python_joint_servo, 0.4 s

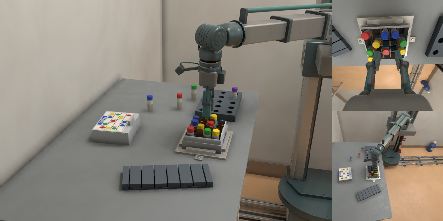R joints 38 94 193 194 0 -94 54, 717 -518 118, 0 0 -100, -100 3 0, 36. Torso joints 642. Base. Camera 1861 -372 635, -88 -22 -41, -24 97 0
arm.servo_j([0.661, 1.646, 0.193, 0.194, 0.005, -1.644, 0.943])
arm.gripper.move(0.036)
torso.move(0.642)
base.move(0.000, 0.000, 0.000)

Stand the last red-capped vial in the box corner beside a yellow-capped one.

arm.servo_j([0.823, 1.651, 0.173, 0.174, 0.003, -1.650, 0.780])
arm.gripper.move(0.037)
